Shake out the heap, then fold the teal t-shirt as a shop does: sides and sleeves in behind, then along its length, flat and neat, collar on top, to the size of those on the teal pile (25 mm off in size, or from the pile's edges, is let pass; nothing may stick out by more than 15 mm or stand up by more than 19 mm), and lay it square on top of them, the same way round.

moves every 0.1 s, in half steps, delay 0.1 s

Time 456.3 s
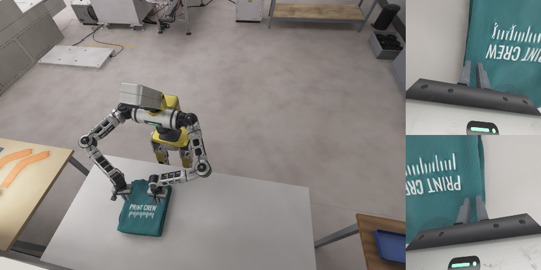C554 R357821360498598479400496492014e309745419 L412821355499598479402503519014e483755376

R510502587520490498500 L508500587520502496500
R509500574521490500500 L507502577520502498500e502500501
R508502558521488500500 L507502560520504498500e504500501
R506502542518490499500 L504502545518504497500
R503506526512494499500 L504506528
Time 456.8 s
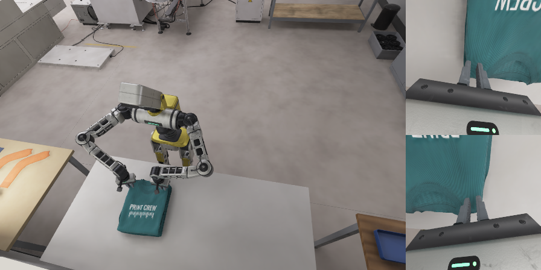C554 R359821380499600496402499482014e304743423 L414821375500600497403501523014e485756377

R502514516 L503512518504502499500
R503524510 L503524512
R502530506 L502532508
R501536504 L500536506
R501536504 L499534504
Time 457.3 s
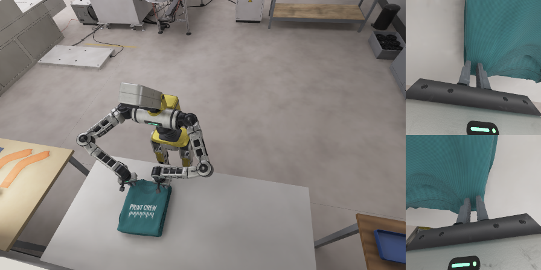C554 R359826383500600500402500480014e304746423 L415827380501600500403501524014e485759378

R501522502 L501522502
hold
R501504502 L502506501
hold
hold
R499504504
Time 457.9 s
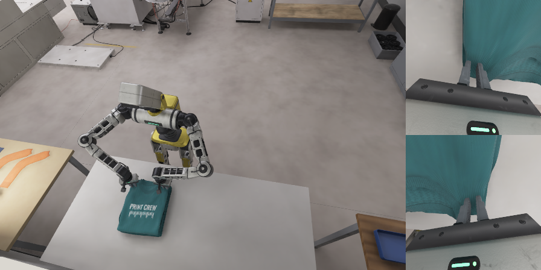C554 R359830384500600500402500480014e305749423 L414830380501600500403501524014e485761378

R500504508 L501504504
R501504510 L502504506
R499504511 L502506506
R499504513 L502506508
R499504513 L503504510502500499500
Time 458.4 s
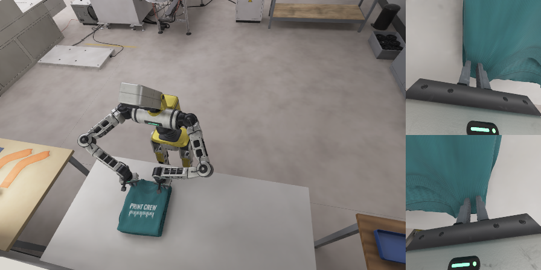C554 R359830385500600499402500480014e304749424 L414830380501600499403501524014e485761378

R501504512
R501504512 L502506508
R501504512 L500506508
R501502512 L501504510
R501502510
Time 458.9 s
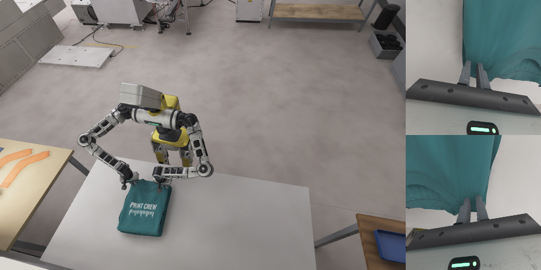C554 R360830387500600499402500480014e304749424 L414830381500600499403501523014e485761378

hold
R499504504
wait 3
R497504505
R496502507
R494502510
R492504508 L502506501
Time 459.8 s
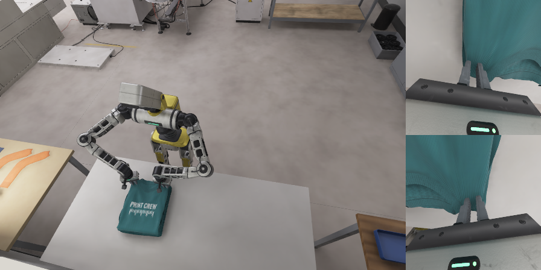C554 R360830388500600499402500480014e303749425 L415830382500600499403501524014e485761378

R492504508
R494502508
R493502506
R493502506
hold
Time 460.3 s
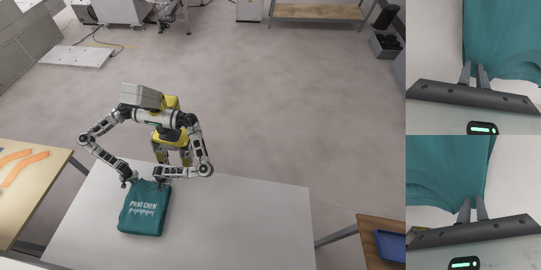C554 R358830390500600500402500480014e302748426 L415830382500600500403500524014e485761378

hold
hold
R496492501 L501494502
R496480501 L502482501
R498474501 L502476499
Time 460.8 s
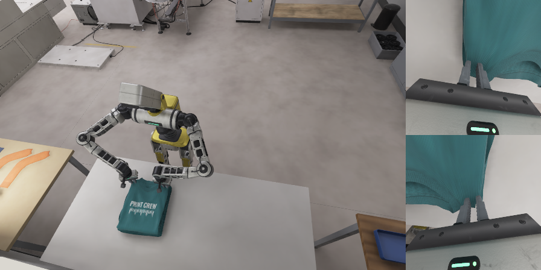C554 R357829390500600500402500480014e301748427 L415829382501600500403501524014e485761378

R499474498500502500500 L501472496498500501500
R498474494495508495500e489484512 L502472493495498505500
R493472491489514489500e480482524 L506472490491498513500
R487472489486516487500e471490537 L511472487488496516500
R482474486485516485500e472496541 L518474482488496516500
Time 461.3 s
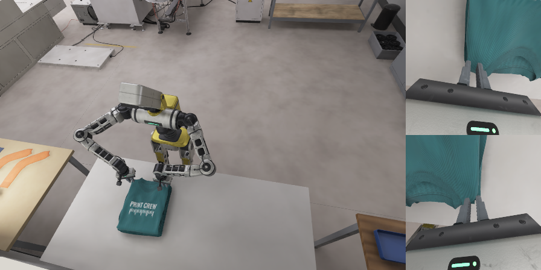C554 R356821389506600493401505489014e296744432 L416821380493600494403495522014e491757379

R475474484485518485500e471494546 L524474481487496514500
R473474485486516487500e473492545 L524474481487498514500
R483484490492510492500 L515484487
L505496496499500502500
hold
